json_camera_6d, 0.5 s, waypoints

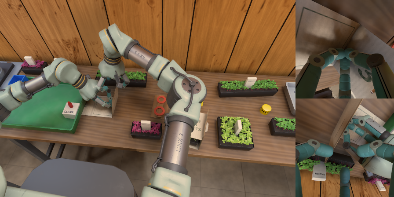R -149 -55 820, -18 54 82, -97 -22 -7, 42, tips 0 -29 133, 25 15 132, -25 14 133. L -168 20 891, 60 52 61, 52 -83 21, 0, tips 0 8 147, 5 -4 147, -7 -4 147. Base. Camera 759, -5 -58 -82
{"right": {"position": [-0.149, -0.055, 0.820], "rotation": [-0.142, 0.815, -0.561, -0.973, -0.221, -0.074], "gripper": 0.042, "thumb": [0.000, -0.029, 0.133], "index": [0.025, 0.015, 0.132], "middle": [-0.025, 0.014, 0.133]}, "left": {"position": [-0.168, 0.020, 0.891], "rotation": [-0.613, -0.190, 0.767, 0.518, -0.830, 0.208], "gripper": 0.000, "thumb": [0.000, 0.008, 0.147], "index": [0.005, -0.004, 0.147], "middle": [-0.007, -0.004, 0.147]}, "base": [0.000, 0.000, 0.000]}

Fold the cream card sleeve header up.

{"right": {"position": [-0.150, -0.053, 0.823], "rotation": [-0.142, 0.814, -0.563, -0.972, -0.222, -0.076], "gripper": 0.045, "thumb": [0.000, -0.031, 0.136], "index": [0.025, 0.015, 0.132], "middle": [-0.025, 0.015, 0.132]}, "left": {"position": [-0.160, 0.026, 0.898], "rotation": [-0.613, -0.203, 0.764, 0.525, -0.827, 0.202], "gripper": 0.001, "thumb": [0.000, 0.005, 0.145], "index": [-0.001, -0.001, 0.145], "middle": [-0.001, -0.001, 0.144]}, "base": [0.000, 0.000, 0.000]}
